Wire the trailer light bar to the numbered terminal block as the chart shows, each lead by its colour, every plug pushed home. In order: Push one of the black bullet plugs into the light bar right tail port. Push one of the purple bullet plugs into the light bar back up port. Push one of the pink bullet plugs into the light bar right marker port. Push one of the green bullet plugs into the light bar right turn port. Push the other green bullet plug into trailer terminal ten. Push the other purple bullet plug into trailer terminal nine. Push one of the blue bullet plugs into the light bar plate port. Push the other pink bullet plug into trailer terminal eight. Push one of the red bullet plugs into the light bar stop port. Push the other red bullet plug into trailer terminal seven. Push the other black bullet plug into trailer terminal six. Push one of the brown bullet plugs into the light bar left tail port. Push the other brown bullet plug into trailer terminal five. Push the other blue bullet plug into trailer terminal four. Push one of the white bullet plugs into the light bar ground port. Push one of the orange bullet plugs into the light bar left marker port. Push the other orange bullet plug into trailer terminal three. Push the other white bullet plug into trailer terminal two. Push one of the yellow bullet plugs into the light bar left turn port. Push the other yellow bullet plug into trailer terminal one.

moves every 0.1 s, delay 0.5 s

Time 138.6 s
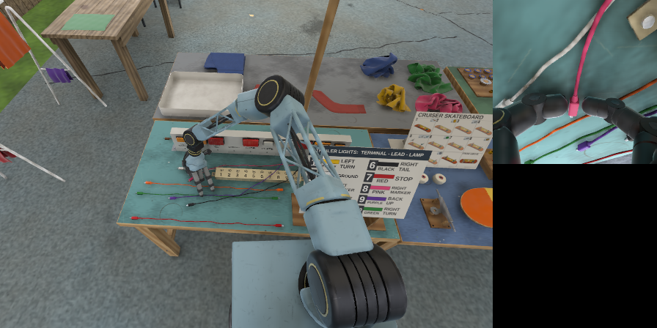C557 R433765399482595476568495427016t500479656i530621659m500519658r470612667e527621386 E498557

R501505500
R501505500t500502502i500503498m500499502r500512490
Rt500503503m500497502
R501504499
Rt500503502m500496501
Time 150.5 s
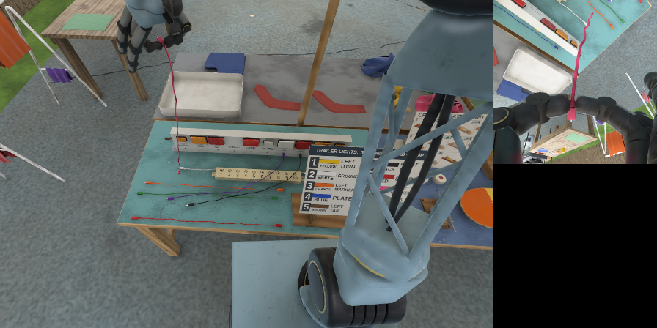C557 R448588396482594529414499448004t500483658i530595676m500510661r470594677e543506297 E498557

R525503464500519499500
R525504465499519499500
R517514475499514499500
R508528489
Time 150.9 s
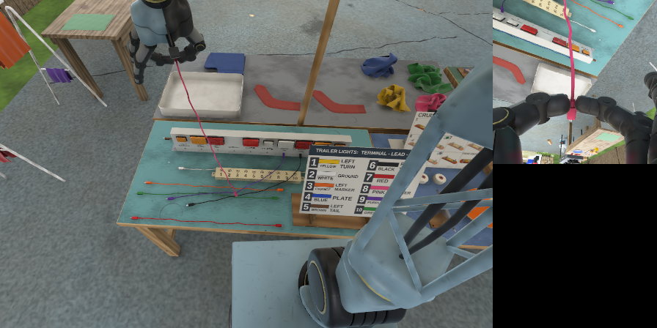C557 R458589382490594533404500473004t500483658i530595676m500510661r470594677e544502277 E498557

R506546500
R512559504m500485491
R525564504500499501500m500484490
R537562505500499502500
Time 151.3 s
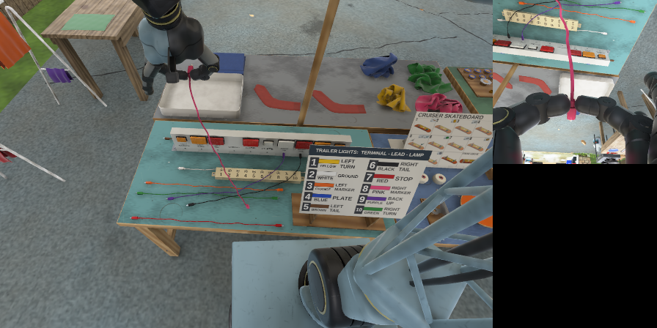C557 R469591368500593536400500499004t500483658i530595676m500510661r470594677e546501260 E498557

R545559509
R546559512500500502500
R545559515
R544559517500500502500
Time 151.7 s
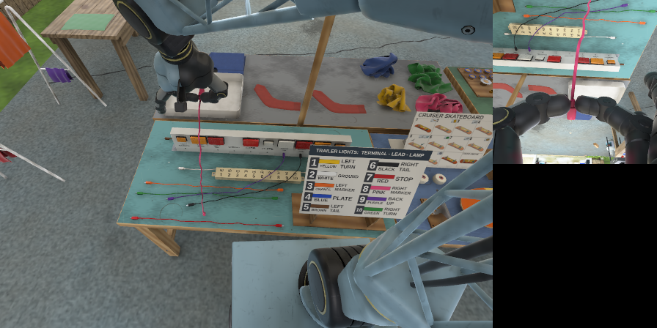C557 R473607365503594535400501505004t500483658i530595676m500510661r470594677e545501262 E498557

R543559519500499502500
R542560521501499502500
R540557523
R538553523501499501500
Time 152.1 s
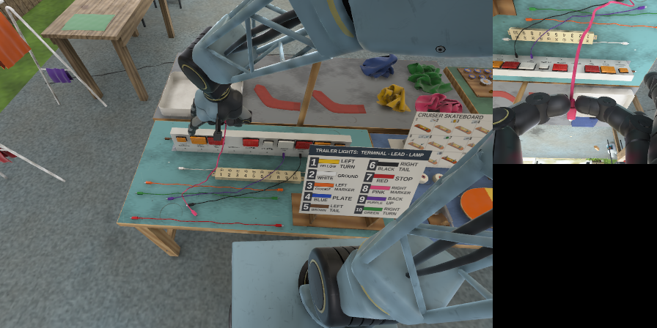C557 R488631369500594535400499505004t500483658i530595676m500510661r470594677e546501269 E498557

R531541520501500501500
R520526513501500501500
R511513508
R507508506
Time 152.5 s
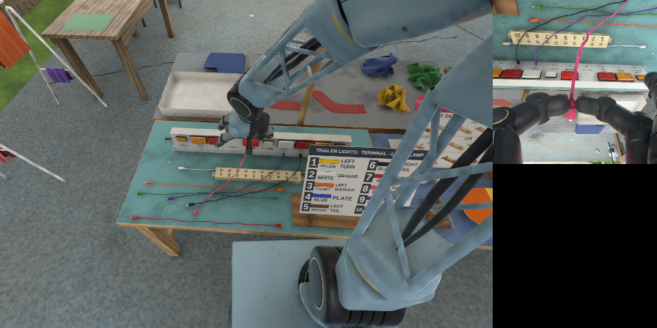C557 R505655376498594534400496504004t500483658i530595676m500510661r470594677e547503287 E498557

R508509507500500500500t500508496i500499501m500488493e497504511
R508509508t500505497m500492495r500499500e498505511
R508510507e496505511
R507510505501500500500r500500499e491505510
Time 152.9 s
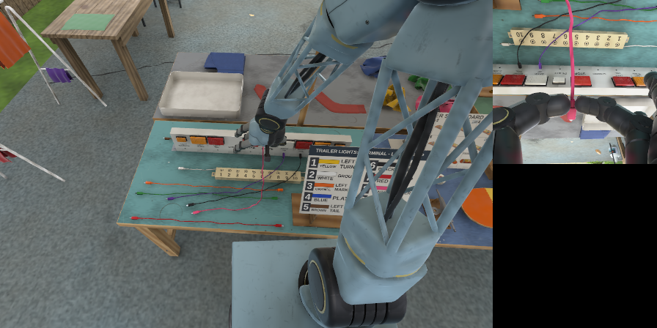C557 R517672383496594534400494504004t500483658i530595676m500510661r470594677e546508305 E498557

R507509505r500501500e487504509
R507510506500500501500e481505507
R507509506e475506506
R508511507e470508508
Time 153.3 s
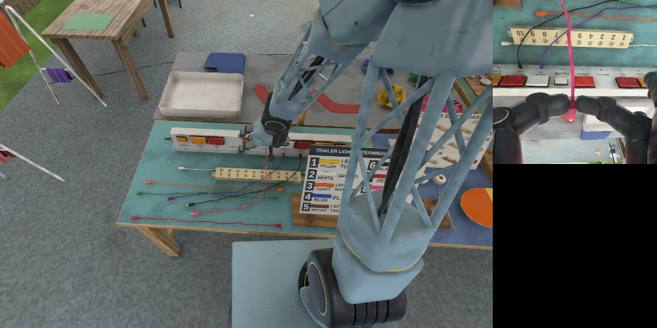C557 R520676386495594534400494504004t500483658i530595677m500510661r470594677e545510310 E498557

R511513509e469510512
R513517512e474514517
R514517513501500500500i500500499e483514520
R515517513e490514522
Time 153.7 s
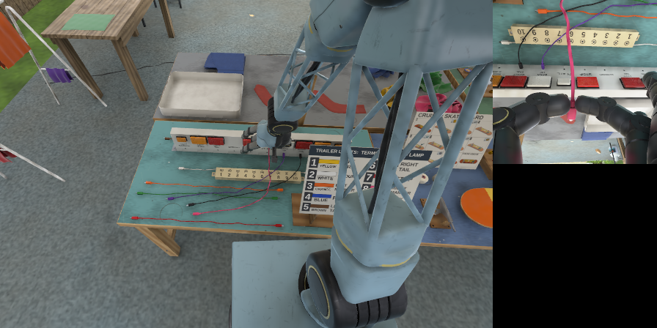C557 R523680388495594535400493504004t500483658i530594677m500510661r470594676e540512314 E498557

R515516512501500501500t500506497m500491495e495514522
R520523515500499501500t500505497m500492495e501519531
R531532522500499502500i500501500e503528543
R542540527m500491495e507536551
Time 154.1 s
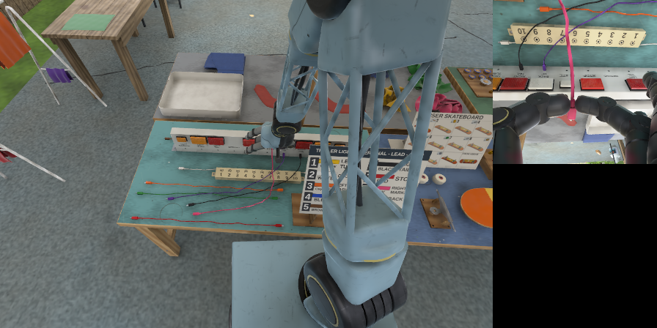C557 R527686391494594534400492504004t500483658i530594677m500510661r470594677e530516319 E498557

R551541528500500502500t500507496m500490494e515539552
R558538525501500502500m500488493
R565532521501500502500t500508495m500487492
R569527517501500502500t500509495m500485491
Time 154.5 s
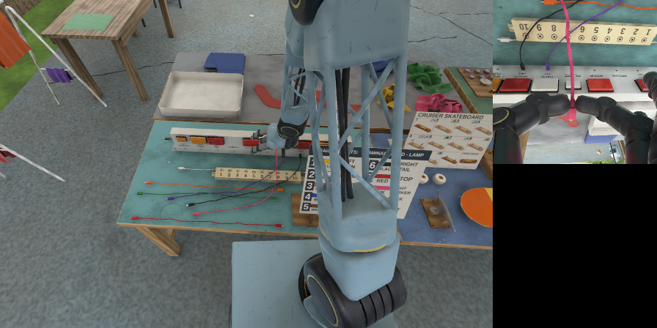C557 R533694397493593535400491503004t500483658i530594676m500510661r470594677e528522329 E498557

R572521513500500502500t500510494m500484490
R574516508500500502500
R575511504501500502500e549520515
R565507501501500502500e539517510
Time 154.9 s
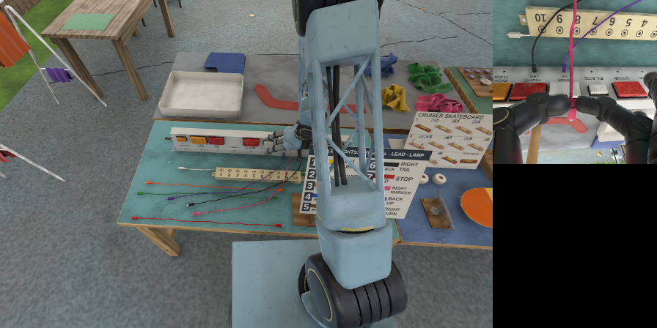C557 R552709407490593535401489503004t500483658i530595676m500510661r470594677e534537349 E498557

R538503499t500508495i500499500m500487492
Rt500506496m500490494
Rt500505497m500491495
Rm500492495
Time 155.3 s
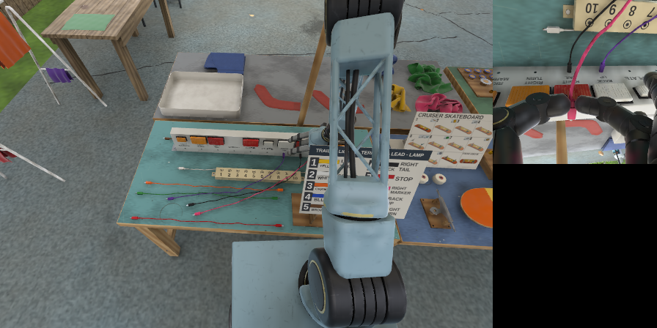C557 R580719413488593534401486502004t500483658i530595676m500510661r470594677e553548361 E498557

hold
R502500500
R521506501499499500500
R547514503499499501500
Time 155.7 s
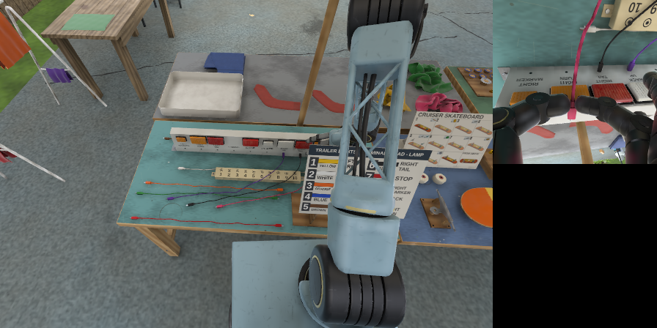C557 R597720413485592535401484502004t500483658i530594676m500510661r470594677e563552364 E498557

R557534504499499502500i500501500m500491495
R547552503t500507496m500490494
R525566503500500501500m500488493
R511569505501500501500t500509495m500487492
